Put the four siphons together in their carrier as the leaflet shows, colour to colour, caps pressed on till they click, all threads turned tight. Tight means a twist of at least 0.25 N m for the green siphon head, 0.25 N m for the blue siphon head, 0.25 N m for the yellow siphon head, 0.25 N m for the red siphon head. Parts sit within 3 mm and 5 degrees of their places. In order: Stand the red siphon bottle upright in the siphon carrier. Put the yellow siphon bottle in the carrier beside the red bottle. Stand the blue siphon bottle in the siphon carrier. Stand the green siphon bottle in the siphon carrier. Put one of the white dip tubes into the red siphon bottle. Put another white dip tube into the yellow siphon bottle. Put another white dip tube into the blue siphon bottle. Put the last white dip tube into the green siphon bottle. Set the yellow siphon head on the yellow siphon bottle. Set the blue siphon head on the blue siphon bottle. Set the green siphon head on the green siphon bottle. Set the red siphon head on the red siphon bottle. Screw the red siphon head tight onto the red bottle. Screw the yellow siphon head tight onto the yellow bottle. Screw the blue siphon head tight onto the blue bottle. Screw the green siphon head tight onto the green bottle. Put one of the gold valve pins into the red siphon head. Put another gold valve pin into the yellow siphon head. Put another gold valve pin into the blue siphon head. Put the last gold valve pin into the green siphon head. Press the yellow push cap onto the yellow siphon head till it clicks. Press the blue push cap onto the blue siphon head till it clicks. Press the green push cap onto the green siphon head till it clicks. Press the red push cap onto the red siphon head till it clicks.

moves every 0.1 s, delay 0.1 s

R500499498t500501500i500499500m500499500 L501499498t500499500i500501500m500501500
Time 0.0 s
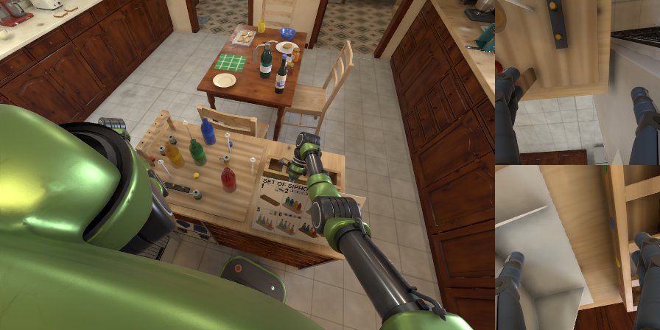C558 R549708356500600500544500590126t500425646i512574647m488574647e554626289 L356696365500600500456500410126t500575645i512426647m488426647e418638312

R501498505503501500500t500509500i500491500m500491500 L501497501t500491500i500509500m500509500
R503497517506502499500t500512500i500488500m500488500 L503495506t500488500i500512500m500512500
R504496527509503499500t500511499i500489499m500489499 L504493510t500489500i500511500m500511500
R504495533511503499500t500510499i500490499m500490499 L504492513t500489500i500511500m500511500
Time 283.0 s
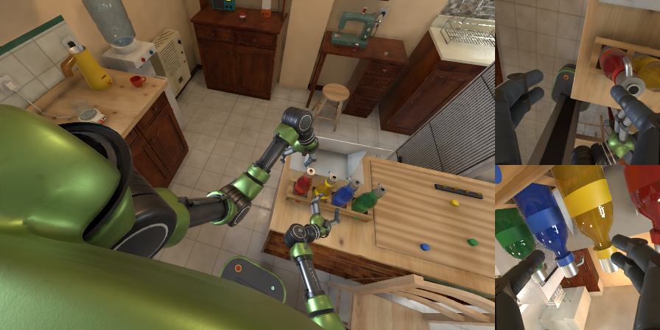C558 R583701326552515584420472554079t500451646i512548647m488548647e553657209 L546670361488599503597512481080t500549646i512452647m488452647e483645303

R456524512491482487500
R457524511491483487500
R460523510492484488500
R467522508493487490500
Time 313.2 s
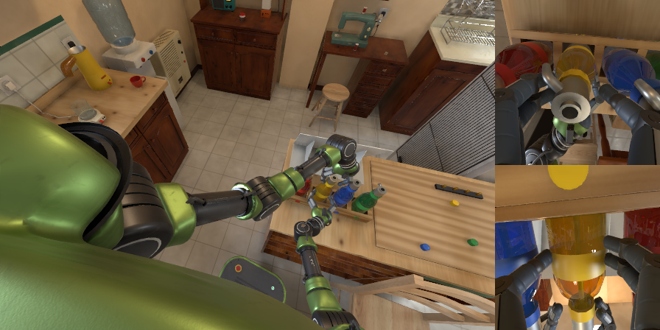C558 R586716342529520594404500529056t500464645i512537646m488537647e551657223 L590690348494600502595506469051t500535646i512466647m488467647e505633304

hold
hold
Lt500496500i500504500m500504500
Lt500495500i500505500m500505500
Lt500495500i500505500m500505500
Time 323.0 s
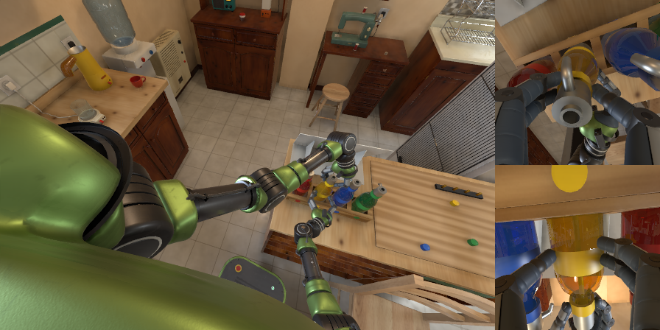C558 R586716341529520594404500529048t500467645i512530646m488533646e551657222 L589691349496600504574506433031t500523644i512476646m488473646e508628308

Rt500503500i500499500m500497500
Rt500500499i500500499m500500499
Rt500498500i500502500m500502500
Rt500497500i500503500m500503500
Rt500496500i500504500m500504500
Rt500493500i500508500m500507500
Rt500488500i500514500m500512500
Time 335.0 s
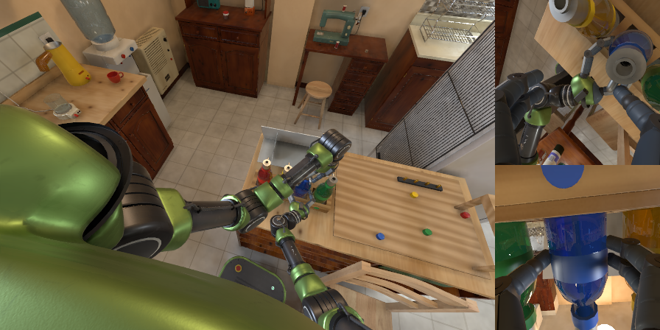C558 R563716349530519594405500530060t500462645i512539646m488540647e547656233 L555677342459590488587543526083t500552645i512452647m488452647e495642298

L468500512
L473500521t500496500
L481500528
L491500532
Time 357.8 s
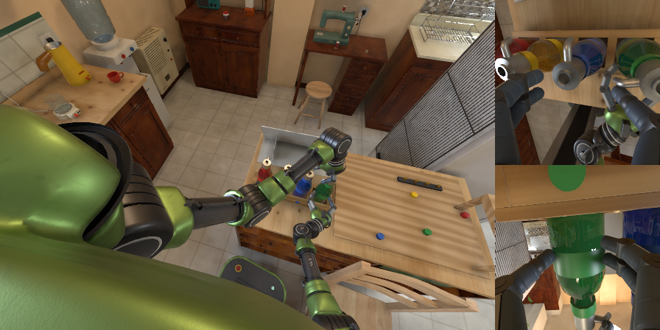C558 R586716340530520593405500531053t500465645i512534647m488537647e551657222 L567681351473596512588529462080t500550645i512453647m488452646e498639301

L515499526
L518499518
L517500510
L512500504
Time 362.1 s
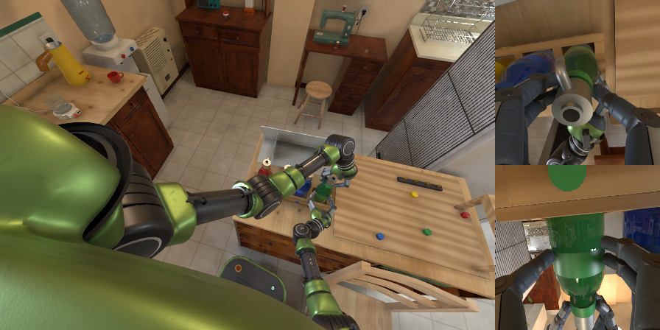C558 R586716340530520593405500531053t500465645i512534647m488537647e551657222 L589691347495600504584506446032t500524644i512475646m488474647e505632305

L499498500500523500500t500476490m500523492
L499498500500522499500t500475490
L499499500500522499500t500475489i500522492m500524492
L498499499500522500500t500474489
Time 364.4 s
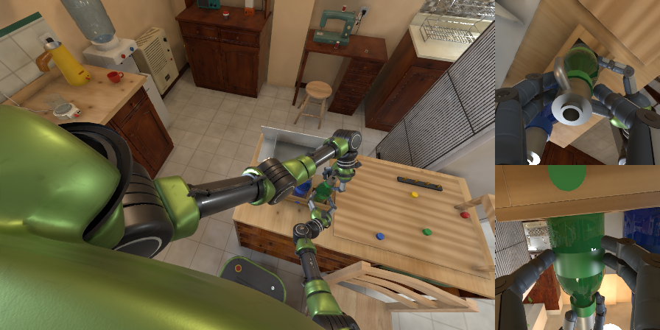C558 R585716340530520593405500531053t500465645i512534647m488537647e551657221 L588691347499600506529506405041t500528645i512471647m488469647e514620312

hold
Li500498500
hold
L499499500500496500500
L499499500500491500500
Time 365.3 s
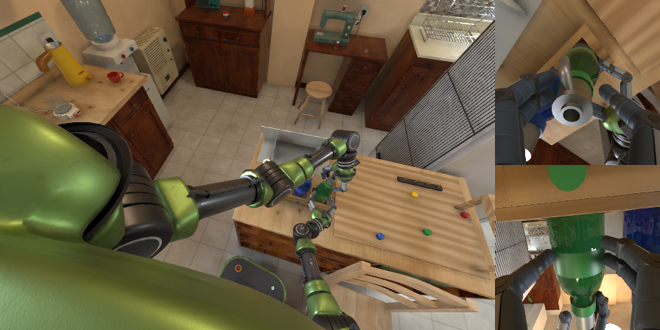C558 R585716340530520593405500531053t500465645i512534647m488537647e551657221 L588691347497600506545506411051t500535646i512466647m488467647e512623311

L499499500500476500500
L499499500500476500500
L499499500500476499500
L499500499500476499500
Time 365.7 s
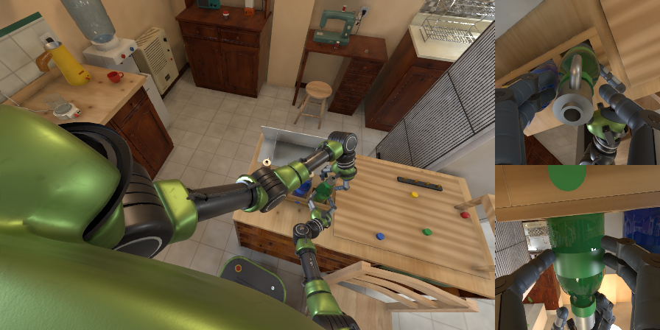C558 R585716340530520593405500531053t500465645i512534647m488537647e551657221 L588691347496600504567506426051t500535646i512466647m488467647e509627309

L499500499500476499500
L499500500500476500500
L499499500500476500500
L499499500500476500500
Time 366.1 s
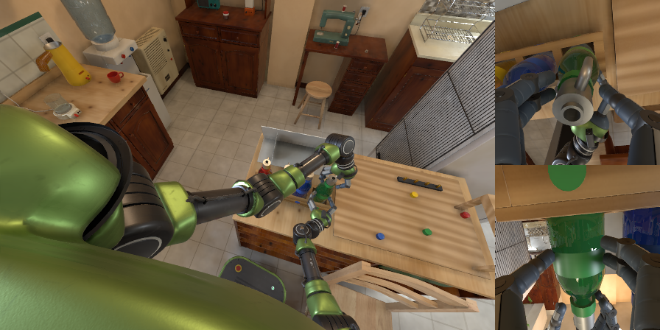C558 R586716340530520593405500531053t500465645i512534647m488537647e551657222 L589691347495600503584506447051t500535646i512466647m488467647e506631306

L499499500500476500500
L499499500500476500500
L499499500500476500500
L499499500501477500500
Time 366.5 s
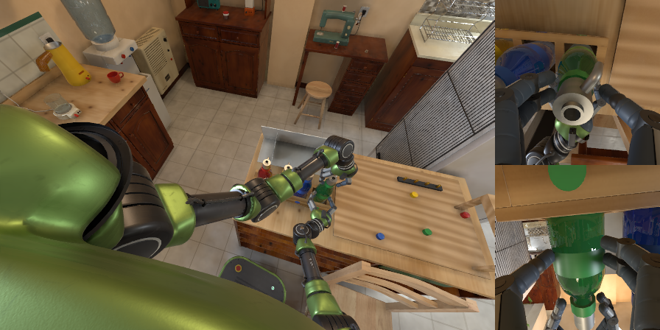C558 R586716340530520593405500531053t500465645i512534647m488537647e551657222 L588691348494600501596506471051t500535646i512466647m488467647e503634304

L499499500501477499500
L499500500500477499500
L499500500500480500500
L499499500500483500500
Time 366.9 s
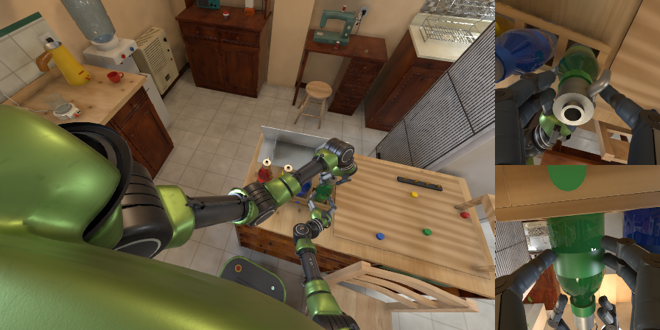C558 R586716340530520593405500531053t500465645i512534647m488537647e551657222 L588691348494600500600506497051t500535646i512466647m488467647e502637301

L499499500500487500500
L499500500500491500500
L499500500500494500500
hold
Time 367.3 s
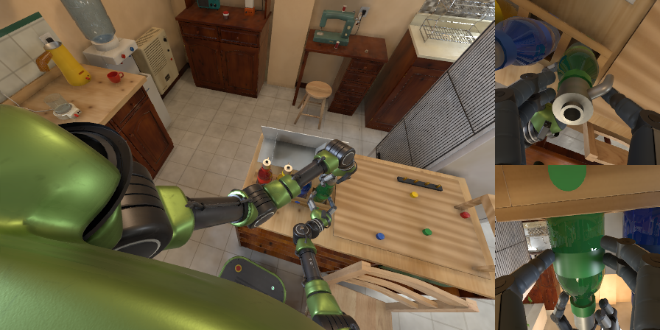C558 R586716340530520593405500531053t500465645i512534647m488537647e551657222 L589691348494600499599506511051t500535646i512466647m488467647e501637300

hold
L499499499
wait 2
Lt500495500i500505500m500506500
hold
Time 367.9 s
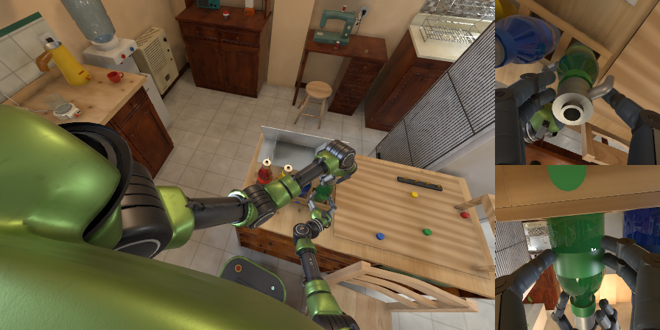C558 R586716340530520593405500531053t500465645i512534647m488537647e551657222 L589691348494600499599506513051t500534646i512466647m488467647e501637300

Lt500495500i500505500m500506500
Lt500495500i500505500m500506500
Lt500495500i500505500m500506500
Lt500495500i500505500m500501500
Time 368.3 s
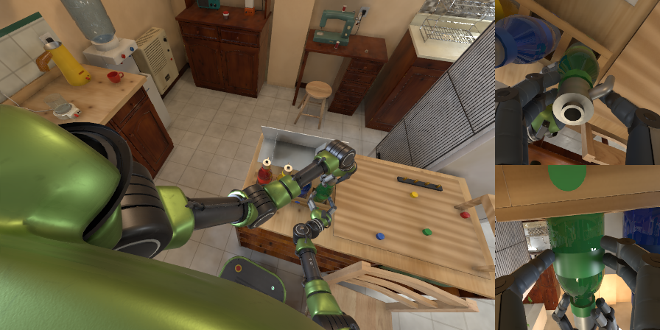C558 R586716340530520593405500531053t500465645i512534647m488536647e551657222 L589691348494600499599506513038t500528646i512472647m488473647e501637300

Lt500499500i500501500m500502499
Lt500488496i500509497m500511496
Lt500478491i500517494m500520493
Lt500471487i500523492m500525491
L499499500500504500500
L499498499501511500500i500523492
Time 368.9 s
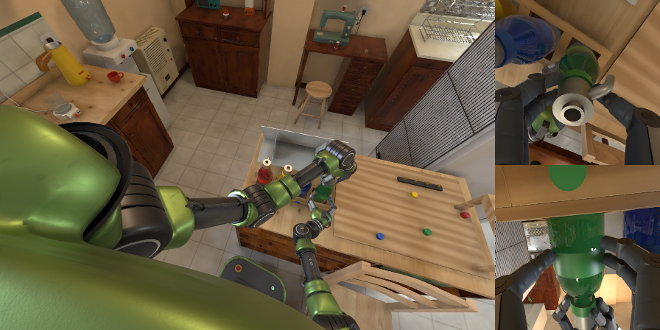C558 R586716340530520593405500531053t500465645i512534647m488536647e551657222 L589691348494600499599506513032t500524644i512475646m488475646e501637300

L499498499500517499500
L499498499500520499500
L499498500500522499500
Ri500496499m500495499 L500498500500522500500
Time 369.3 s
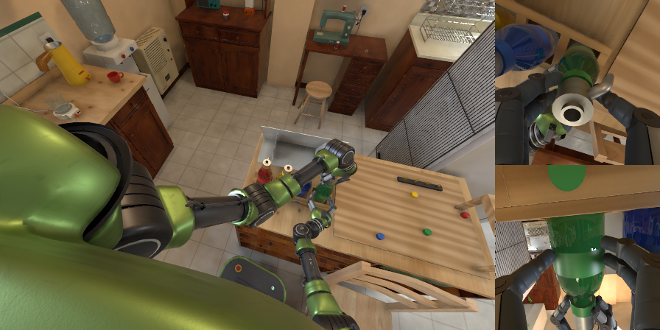C558 R585716340530520593405500531053t500466645i512534647m488537647e551657221 L589691347494600500600506498032t500524644i512475646m488475646e502637301

L500498500500520500500
R499499500 L499499500500499500500
L499500499
R500500500
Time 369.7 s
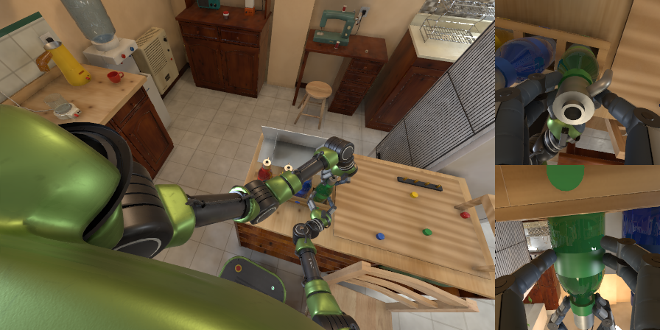C558 R585716340530520593405500531051t500467645i512534646m488536647e551657222 L589691348494600501598506481031t500524644i512475646m488476646e503635303

hold
hold
Rt500502500
Rt500501500i500499500m500499500 Lt500478491i500520493m500520493
Rt500499500i500501500m500501500 Lt500482494i500517495m500517495
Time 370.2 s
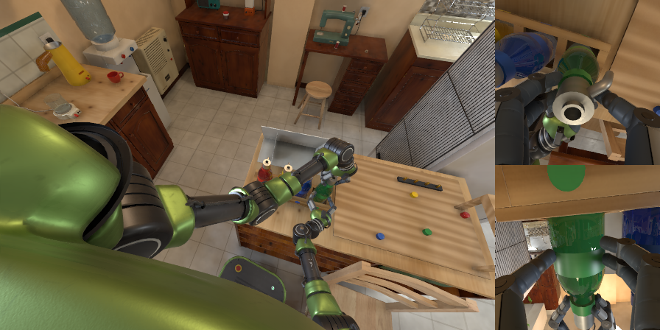C558 R585716340530520593405500531053t500466645i512535646m488537646e551657221 L589691348494600501599506487032t500524644i512475646m488476646e502636302

Rt500498500i500502500m500502500
Rt500497500i500503500m500503500
R499499500t500496500i500504500m500504500
Rt500488500i500510500m500510500 Lt500480493m500518495
Rt500486500i500511500m500510500 Lt500477491i500520493m500520493
Rt500490500m500507500 Lt500475489i500522492m500523492
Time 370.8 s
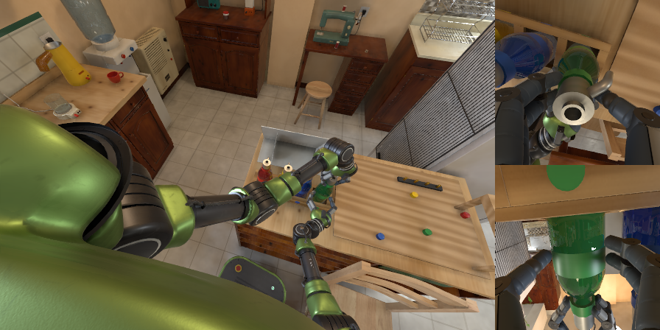C558 R585716340530520593405500531068t500457645i512542646m488543647e551657221 L588691347494600501599506487032t500524644i512475646m488476646e502636302

Rt500496500 Lt500473489i500523492m500524492
L499499500500499500500t500475490m500523492
L499497500500495499500
L498495499501489499500
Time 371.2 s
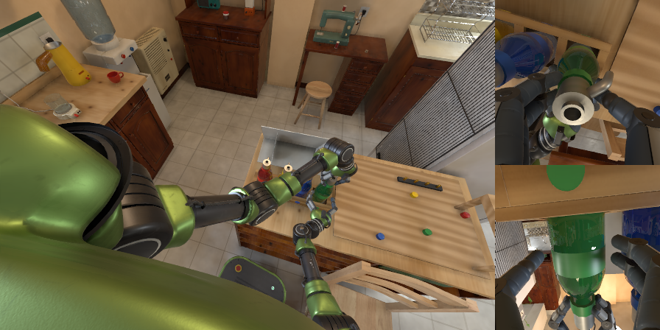C558 R585716340530520593405500531080t500451645i512547646m488548646e551657221 L588691347494600501599506488032t500524644i512475646m488476646e502636302

L498494499501483499500t500481493i500518494m500518494
L498494498501478499500
L498494498501476499500t500478491i500520493m500520493
L499495498502476499500t500475490i500522492m500522492
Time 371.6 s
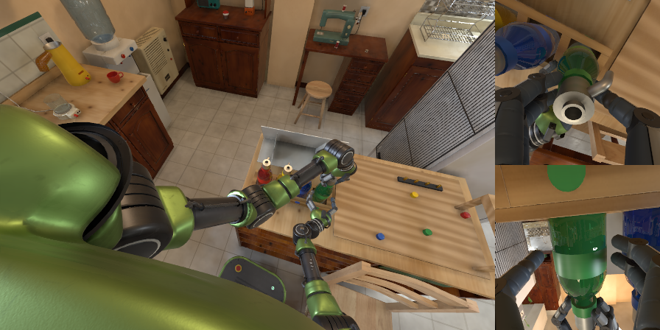C558 R585716340530520593405500531080t500451645i512547646m488548646e551657221 L588690347494600500600506507032t500524644i512475646m488476646e500638299

L499496498502479499500t500473489i500524492m500524492
L499497498501482500500
L499499499500488500500
L499501500
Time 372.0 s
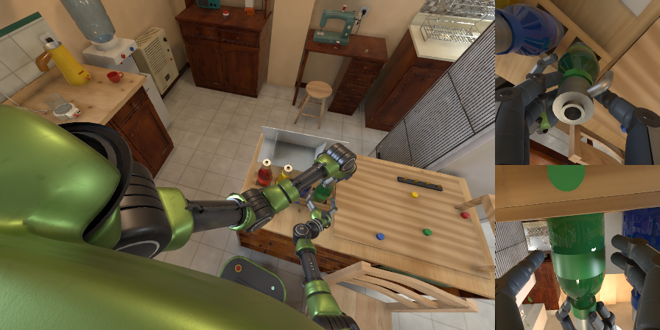C558 R585716340530520593405500531080t500451645i512547646m488548646e551657221 L588690347495600500595505530032t500524644i512475646m488476647e499639297

L499501500
L498500499
hold
hold
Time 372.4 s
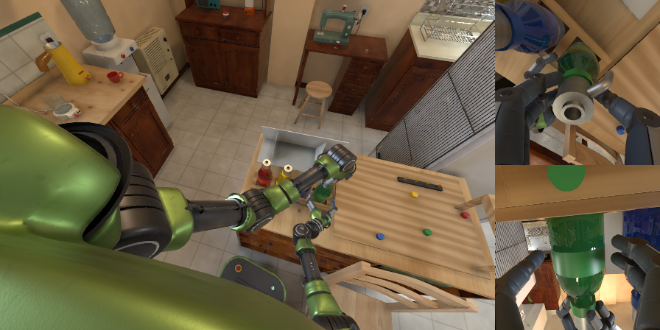C558 R585716340530520593405500531080t500451645i512547646m488548646e551657221 L588691347495600500594505533032t500524644i512475646m488476647e500639297

hold
Lt500477491i500520493m500520493
Lt500490497i500509498m500509498
Lt500501500i500499500m500499500
Lt500502500i500498500m500498500
Lt500502500i500497500m500497500
Lt500503500i500496500m500496500
Lt500508500i500493500m500492500
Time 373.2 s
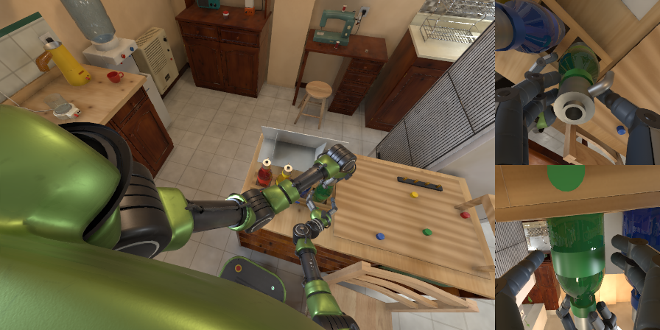C558 R585716340530520593405500531080t500451645i512547646m488548646e551657221 L588691347495600500594505533038t500528645i512472647m488473647e500639297

hold
Lt500505501
Li500499500
hold
L499499500500503500500
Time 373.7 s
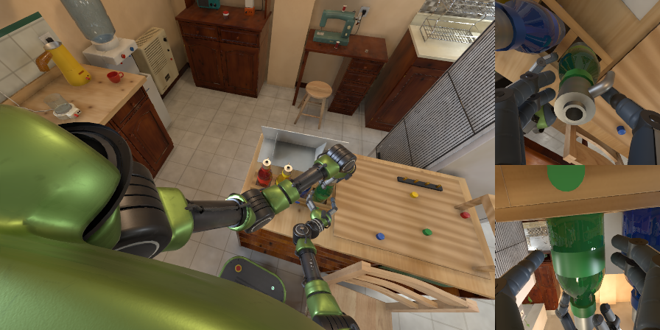C558 R585716340530520593405500531080t500451645i512547646m488548646e551657221 L588691347495600500594505533052t500535645i512466647m488466647e500639297

L499499500499506499500
L499499500499511500500
L499499500499515500500
L499498500499515500500
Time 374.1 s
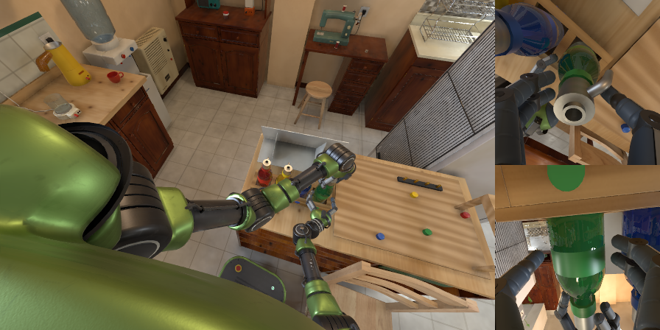C558 R585716340530520593405500531080t500451645i512547646m488548646e551657221 L588691347495600499597505526052t500535646i512466647m488466647e500639298

L499498499499514500500
L499499499500511500500
L499499499500508500500
L498499499500505500500
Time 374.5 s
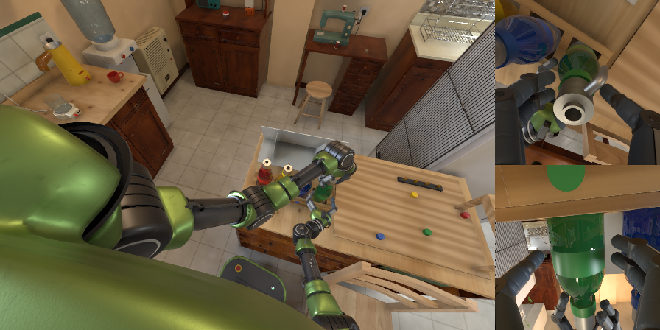C558 R585716340530520593405500531080t500451645i512547646m488548646e551657221 L588691347495600499599505511052t500535646i512466647m488466647e500638299

hold
L499499500
hold
hold
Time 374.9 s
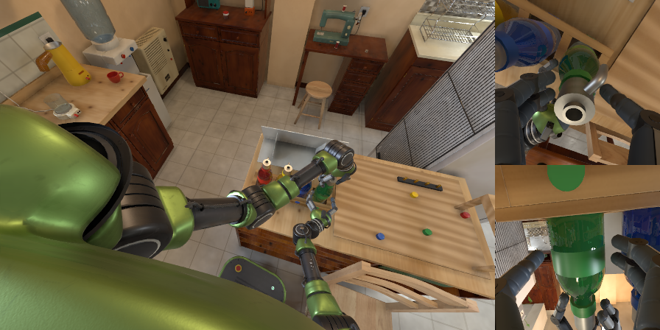C558 R585716340530520593405500531080t500451645i512547646m488548646e551657221 L588691347494600500600506508052t500535646i512466647m488466647e500638299

hold
Lt500495500i500505500m500505500
hold
Lt500495500i500505500m500505500
Lt500495500i500505500m500506500
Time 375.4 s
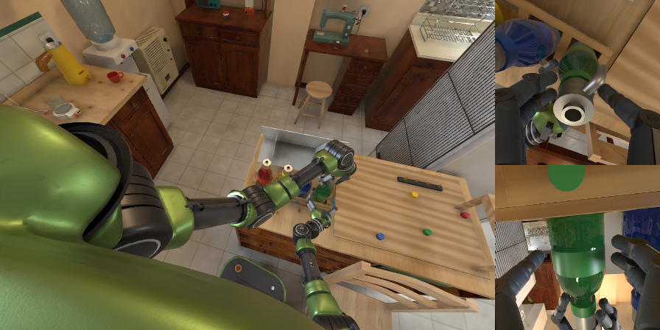C558 R585716340530520593405500531080t500451645i512547646m488548646e551657221 L588691347494600499600506508046t500532646i512469647m488469647e500638299

Lt500495500i500505500m500506500
Lt500495500i500505500m500506500
Lt500499500i500505500m500501500
Lt500496499i500503499m500504499
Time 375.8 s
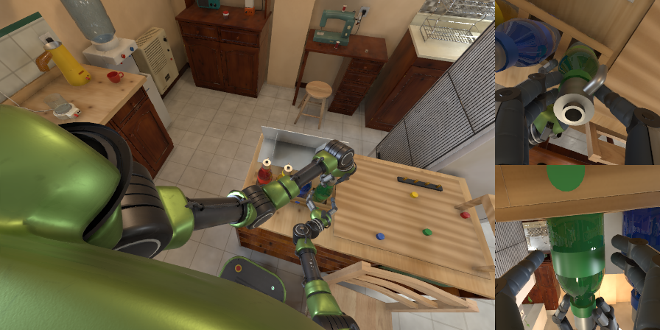C558 R585716340530520593405500531080t500451645i512547646m488548646e551657221 L588691347494600499600506508034t500526645i512475647m488474647e500638299

Lt500484495i500511497m500513496
Lt500474490i500519494m500521493
L499498499500499500500t500478492i500516495m500518494
L498495499500495500500t500478491i500517494m500519494
L498493498500491500500t500476490i500519493m500521493
R499499499 L498493498500487500500t500473488i500521492m500523491
L499494498500486500500t500472488i500522492m500524491
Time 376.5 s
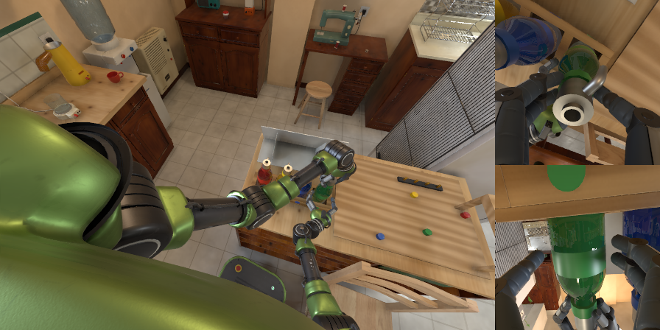C558 R585716340530520593405500531080t500451645i512547646m488548646e551657221 L587691347494600499599506512033t500525645i512476646m488475647e500638299

L498495498500487500500
L498497498501490500500
L498500499
L499502499
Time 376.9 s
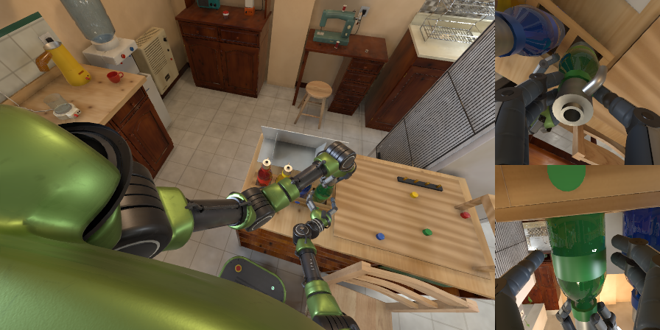C558 R585716340530520593405500531080t500451645i512547646m488548646e551657221 L587690347494600498596506526032t500525645i512476646m488475647e500639298

hold
hold
hold
hold
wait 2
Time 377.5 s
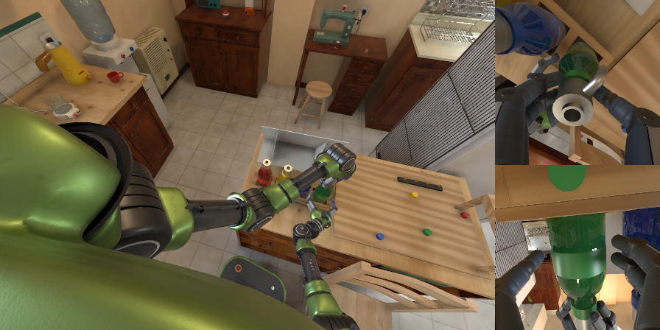C558 R585716340530520593405500531080t500451645i512547646m488548646e551657221 L587691347494600499596506528032t500525645i512476646m488475647e500639297

hold
R496499491 Lt500480493i500516495m500518495
R493499482 L499497499t500494499i500505499m500505499
R489499470 L498488499t500501500i500499500m500499500
R486499463 L498476499t500502500i500498500m500498500
R487499462 L498459499t500503500i500497500m500497500
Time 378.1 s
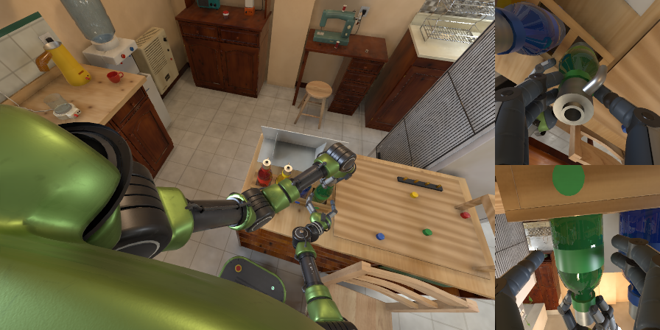C558 R584716335530520593405500531080t500451645i512547646m488548646e551657216 L587690346494600499596506528035t500526645i512475647m488473647e500639297

R489498467 L497450498501501499500t500504500i500495500m500496500
R497491478501502501500 L493450494504506498500t500508500i500491500m500493500
R506483487503505503500 L488457490509511497500
R517475492506509506500 L481465485512515495500t500505500
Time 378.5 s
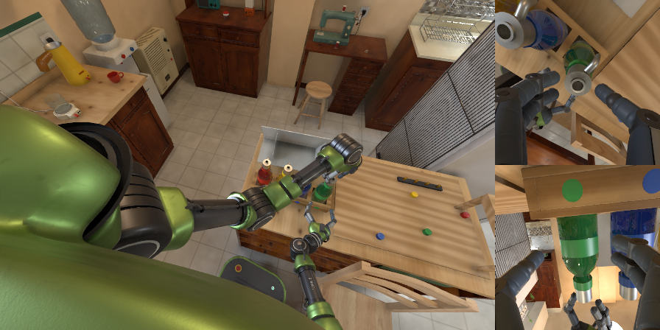C558 R581716325530520593405499531080t500451645i512547646m488548646e552657207 L587676347495600500596504527044t500531645i512470647m488469647e500639298

R524471491508513509500 L476471483513517493500
R529468490510515510500 L471474480513518492500
R532468489511517511500 L469475478512518491500
R534469488511517511500 L468478477510517490500
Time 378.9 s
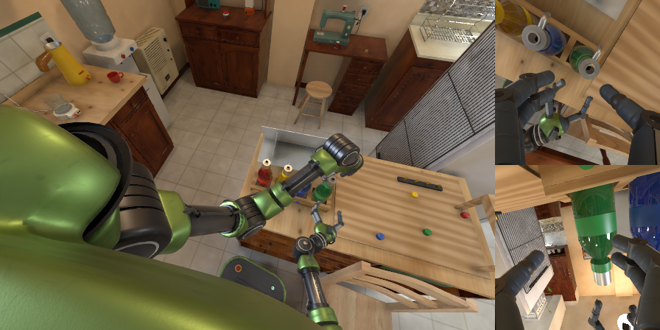C558 R588707322540516590410489542080t500451645i512547646m488548646e551656203 L581666342504599514599495509053t500536645i512465647m488466647e492645292

R535469488511518512500 L469482479508515490500
R534470488511518511500 L473492482506512492500
R534471487512518511500 L478500486504509494500
R533472487512518511500 L486503491502506496500
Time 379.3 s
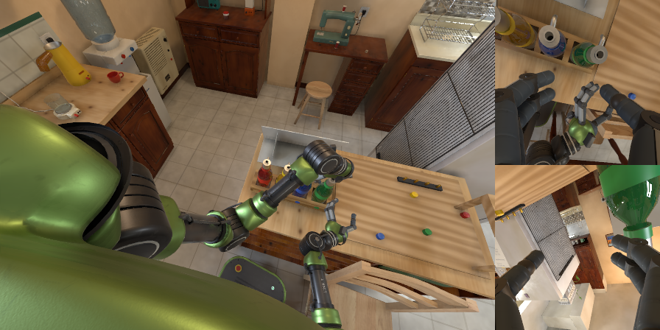C558 R600697319555512583422472556080t500451645i512547646m488548646e550656202 L572660335518596523598484491053t500536645i512465647m488466647e480652286

R533472486512518511500
R532472485512518512500
R532473484512517512500 L498500498500500500500
R531474483513517511500 L499500499
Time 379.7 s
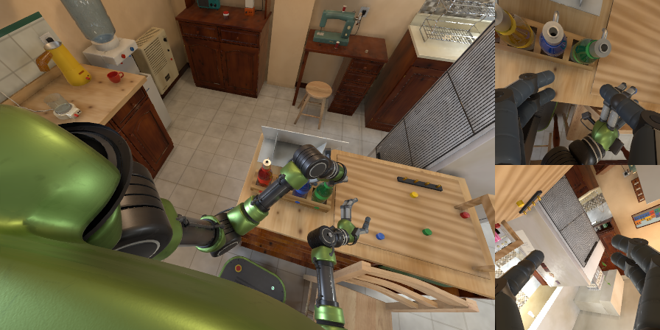C558 R611688314569509572439455565080t500451645i512547646m488548646e549656202 L569661333522595523597481485053t500536645i512465647m488466647e475653283

R530474483513517511500
R530474483513517511500
R529474483513517512500
R529474482513517512500
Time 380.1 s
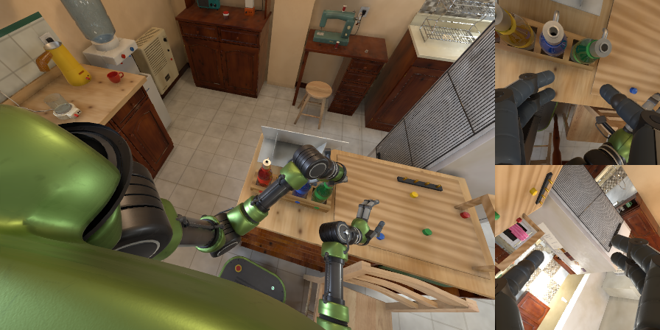C558 R622680309580510559458439567080t500451645i512547646m488548646e547656204 L569661333522595524597481485053t500536645i512465647m488466647e475654283

R529474482513516511500
R528473482513516511500
R528473482514516511500
R528472482515515512500
